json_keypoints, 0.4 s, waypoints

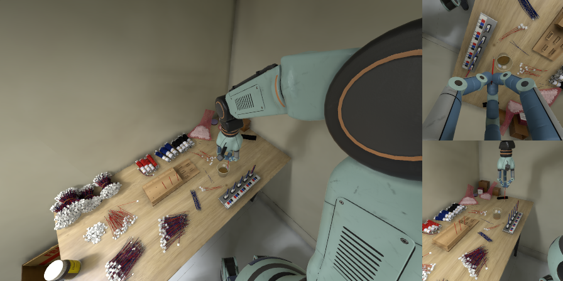R 403 118 281, -1 -6 -100, 83 56 -4, 0, tips 0 -9 146, 5 4 145, -5 3 146. Base. Camera 49 206 796, 65 -3 -76, -5 -100 0
{"arm": {"points": [404.2, 124.6, 400.4, 394.5, 112.2, 281.0, 411.1, 123.3, 280.2], "thumb": [0.0, -8.7, 146.4], "index": [5.3, 3.6, 145.1], "middle": [-5.5, 3.2, 145.6]}, "base": [0.0, 0.0, 0.000]}

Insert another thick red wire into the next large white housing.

{"arm": {"points": [414.6, 35.1, 364.7, 406.1, 19.1, 245.7, 417.4, 35.6, 244.4], "thumb": [0.0, -3.5, 144.0], "index": [-0.3, 0.4, 141.7], "middle": [2.0, -1.7, 141.1]}, "base": [0.1, -0.1, 0.000]}
